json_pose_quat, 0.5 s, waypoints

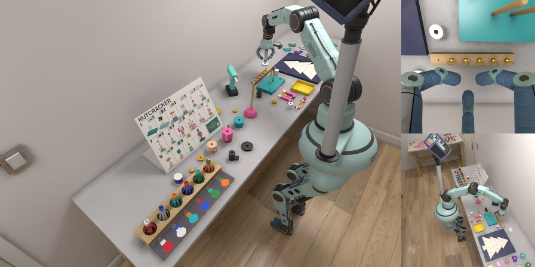R 519 -362 123, 0 1 -100, 48 88 1, 25, tips 0 -20 133, 18 10 133, -18 10 132. Base. Camera -180 1039 970, 49 -52 -70, -76 -64 -6
{"arm": {"position": [0.519, -0.362, 0.123], "rotation": [0.003, -0.249, -0.969, -0.004], "gripper": 0.025, "thumb": [0.000, -0.020, 0.133], "index": [0.018, 0.010, 0.133], "middle": [-0.018, 0.010, 0.132]}, "base": [0.000, 0.000, 0.000]}

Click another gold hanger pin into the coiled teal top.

{"arm": {"position": [0.525, -0.403, 0.072], "rotation": [0.001, -0.250, -0.968, -0.002], "gripper": 0.026, "index": [0.019, 0.011, 0.133]}}
